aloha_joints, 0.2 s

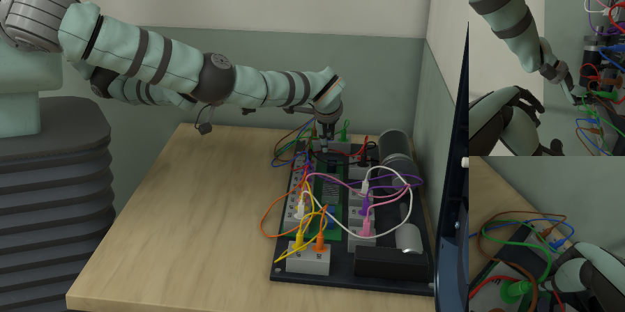R joints 64 20 -45 32 95 -58 -26, 646 -120 889, 0 -1 -100, 65 76 -1, 0, tips 9 38 105, 15 42 105, 5 38 54. L joints 39 -2 -55 85 -23 -87 62, 517 -72 995, 72 37 -59, -69 47 -55, 29, tips 13 -11 91, 13 -68 91, 5 -36 62. Torso joints 330. Base. Camera -49 -1359 1484, 33 86 -40, 94 -35 1
[0.680, -0.037, -0.968, 1.490, -0.396, -1.524, 1.088, 0.36, 0.013, -0.011, 0.091, 0.013, -0.068, 0.091, 0.005, -0.036, 0.062, 1.120, 0.344, -0.778, 0.556, 1.654, -1.009, -0.462, 0.00, 0.009, 0.038, 0.105, 0.015, 0.042, 0.105, 0.005, 0.038, 0.054, 0.330, 0.000, 0.000, 0.000]

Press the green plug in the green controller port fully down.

[0.681, -0.037, -0.967, 1.488, -0.396, -1.523, 1.089, 0.36, 0.013, -0.010, 0.091, 0.013, -0.068, 0.091, 0.005, -0.037, 0.062, 1.113, 0.353, -0.782, 0.579, 1.649, -1.012, -0.446, 0.00, 0.017, 0.073, 0.085, 0.021, 0.009, 0.084, 0.005, 0.037, 0.053, 0.330, 0.000, 0.000, 0.000]
